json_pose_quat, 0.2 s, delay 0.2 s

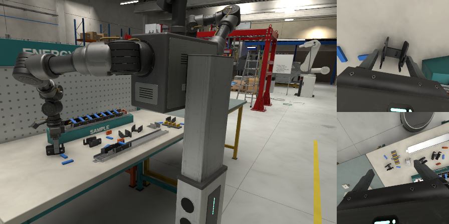R 326 -490 444, 0 0 -100, 0 100 0, 110. L 568 299 27, 0 0 -100, 95 -32 0, 76. Base. Camera -505 712 476, 62 -75 -23, -76 -64 4
{"right": {"position": [0.326, -0.490, 0.444], "rotation": [0.000, 0.000, -1.000, 0.000], "gripper": 0.110}, "left": {"position": [0.568, 0.299, 0.027], "rotation": [0.000, 0.812, 0.584, 0.001], "gripper": 0.076}, "base": [0.000, 0.000, 0.000]}

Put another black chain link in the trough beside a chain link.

{"left": {"gripper": 0.048}}
